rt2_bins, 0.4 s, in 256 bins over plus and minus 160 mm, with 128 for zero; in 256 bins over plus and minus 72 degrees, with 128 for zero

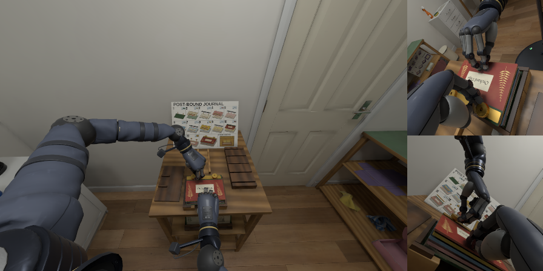R 398 120 77, 68 26 -69, 65 24 72, 0, tips 12 49 122, 21 49 125, 3 53 127, -13 46 121, -28 49 109. L 473 182 87, 0 -2 -100, 33 94 -1, 0, tips 9 -53 116, 24 -56 124, 8 -58 125, -10 -43 56, -22 -42 51. Base. Camera 131 25 631, 74 25 -63, 32 -95 0

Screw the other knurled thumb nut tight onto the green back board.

0 128 128 128 128 128 128 255 128 128 128 128 128 128 128 128 128 128 128 128 128 128 128 128 128 128 128 128 128 255 128 129 130 128 129 129 128 128 129 128 128 128 128 128 128 128 128 128
